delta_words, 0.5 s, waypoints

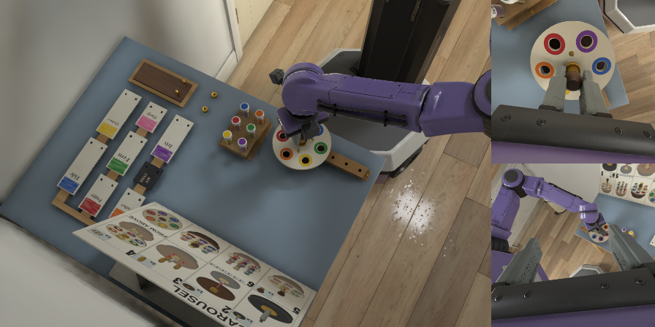R -31 554 669, 31 61 -72, -95 27 -18, 94. L 34 1040 453, 0 100 0, 92 0 39, 23. Camera 1137, -8 93 35, 100 9 0

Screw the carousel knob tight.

R right 0 L right 0 tipaway 0 open 11
